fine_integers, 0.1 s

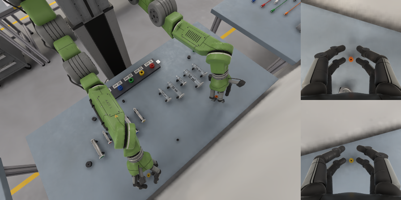R 795 -264 50, 62 -17 -77, -26 -97 0, 27, tips 18 -21 146, 18 22 147, -18 22 147, -18 -21 147. L 730 234 45, 41 11 -91, 26 -97 0, 26, tips 18 21 147, 18 -21 147, -18 -21 147, -18 22 147. Base. Camera 752 -165 675, -33 18 -93, 62 78 -7
79470,-26355,4955,28441,-3769,10356,2745,1842,-2124,14649,1842,2221,14650,-1842,2176,14683,-1842,-2123,14657,72990,23429,4511,-29873,-3941,-6636,2621,1841,2087,14650,1842,-2134,14695,-1842,-2128,14665,-1842,2170,14680,0,0,0

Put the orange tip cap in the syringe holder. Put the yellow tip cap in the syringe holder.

79416,-26329,3732,28445,-3776,10446,1153,1842,-1348,14643,1842,1396,14639,-1842,1381,14673,-1842,-1349,14650,72922,23452,3398,-29882,-3955,-6652,1673,1841,1887,14650,1842,-1734,14595,-1842,-1728,14565,-1842,1770,14580,2,0,1
